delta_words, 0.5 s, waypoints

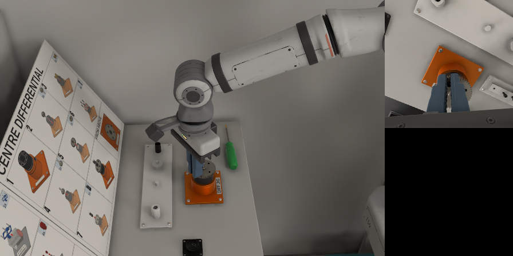R -7 715 693, 0 100 0, -56 0 83, 5. Base. Camera 794, -1 65 76, 100 2 0

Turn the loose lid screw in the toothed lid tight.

R left 3 up 1 away 5 cw 37 open 15 B500500500
